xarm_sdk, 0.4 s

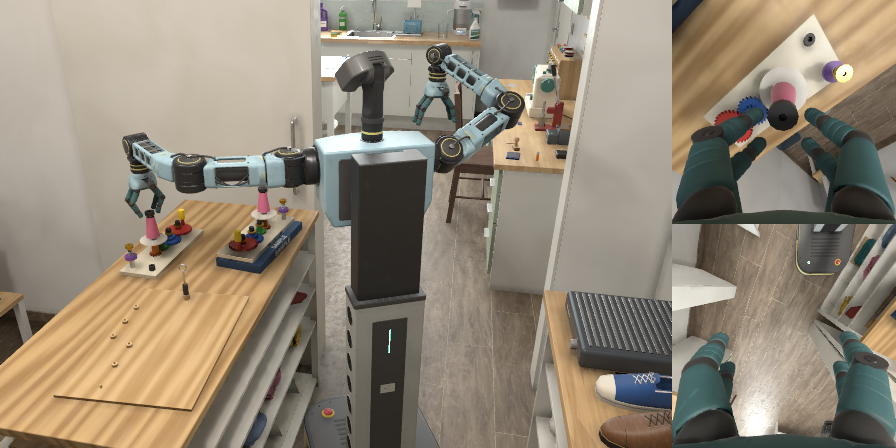R 392 -329 397, 0 0 -100, 0 100 0, 112, tips 19 -66 131, 19 66 131, -19 66 131, -19 -66 131. L 352 668 177, 0 0 -100, -39 92 0, 42, tips 19 29 132, 19 -29 132, -19 -28 131, -19 28 131. Base. Camera -1524 480 979, 88 -21 -43, -23 -97 -1
right.set_servo_cartesian([392.1, -329.1, 396.7, -179.9, -0.1, -180.0])
right.set_gripper_position(850)
right.move_thumb(18.6, -65.9, 131.1)
right.move_index(18.6, 65.7, 131.2)
right.move_middle(-18.6, 65.7, 131.2)
right.move_ring(-18.6, -65.7, 131.2)
left.set_servo_cartesian([352.5, 667.8, 176.8, -179.8, 0.0, -156.9])
left.set_gripper_position(317)
left.move_thumb(18.9, 28.9, 131.6)
left.move_index(18.6, -29.0, 131.5)
left.move_middle(-18.6, -28.1, 130.9)
left.move_ring(-18.6, 28.1, 131.2)
base.move(0.0, 0.0, 0.0)

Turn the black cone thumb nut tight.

right.set_servo_cartesian([392.0, -329.1, 396.8, -179.9, -0.1, -180.0])
left.set_servo_cartesian([337.3, 679.7, 176.8, -180.0, -0.1, -94.4])
left.set_gripper_position(314)
left.move_thumb(18.9, 29.4, 131.5)
left.move_index(18.6, -29.2, 131.5)
left.move_middle(-18.6, -27.7, 131.0)
left.move_ring(-18.6, 28.0, 131.0)
